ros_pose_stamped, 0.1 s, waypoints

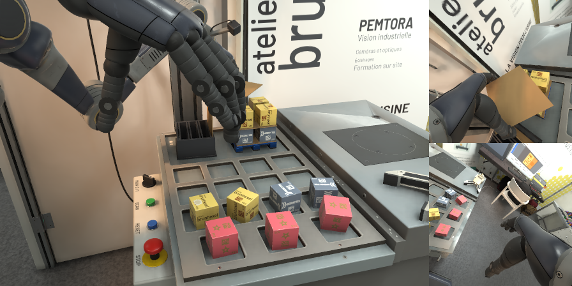R 399 -23 1039, 0 0 -100, 100 0 0, 96, tips 15 -12 123, 21 106 124, 4 106 125, -13 107 122, -28 104 102. L 445 605 878, 9 -5 -99, -44 -90 0, 96, tips 15 16 120, 21 -114 119, 4 -112 121, -12 -112 119, -28 -108 100. Base. Camera 458 -308 1157, -5 89 -44, 100 4 -2
right_pose: {position: {x: 0.3992, y: -0.0234, z: 1.0395}, orientation: {x: 0.707, y: 0.707, z: -0.002, w: 0.000}}
right_gripper: {position: 0.0960}
right_thumb: {thumb_x: 0.0149, thumb_y: -0.0120, thumb_z: 0.1231}
right_index: {index_x: 0.0211, index_y: 0.1056, index_z: 0.1242}
right_middle: {middle_x: 0.0039, middle_y: 0.1063, middle_z: 0.1253}
right_ring: {ring_x: -0.0125, ring_y: 0.1067, ring_z: 0.1216}
right_little: {little_x: -0.0282, little_y: 0.1044, little_z: 0.1022}
left_pose: {position: {x: 0.4446, y: 0.6046, z: 0.8778}, orientation: {x: 0.972, y: -0.228, z: 0.049, w: 0.012}}
left_gripper: {position: 0.0960}
left_thumb: {thumb_x: 0.0155, thumb_y: 0.0159, thumb_z: 0.1199}
left_index: {index_x: 0.0212, index_y: -0.1144, index_z: 0.1190}
left_middle: {middle_x: 0.0041, middle_y: -0.1122, middle_z: 0.1208}
left_ring: {ring_x: -0.0123, ring_y: -0.1125, ring_z: 0.1186}
left_little: {little_x: -0.0279, little_y: -0.1079, little_z: 0.0999}
base: {forward: 0.0000, left: 0.0000, turn_left: 0.000}

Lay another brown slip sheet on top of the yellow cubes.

right_pose: {position: {x: 0.3988, y: -0.0233, z: 1.0400}, orientation: {x: 0.707, y: 0.707, z: -0.001, w: 0.000}}
left_pose: {position: {x: 0.4564, y: 0.6077, z: 0.8771}, orientation: {x: 0.956, y: -0.289, z: 0.042, w: 0.009}}
left_thumb: {thumb_x: 0.0140, thumb_y: 0.0114, thumb_z: 0.1209}
left_index: {index_x: 0.0210, index_y: -0.1072, index_z: 0.1219}
left_middle: {middle_x: 0.0041, middle_y: -0.1117, middle_z: 0.1207}
left_ring: {ring_x: -0.0128, ring_y: -0.1102, ring_z: 0.1196}
base: {forward: -0.0006, left: 0.0001, turn_left: 0.000}
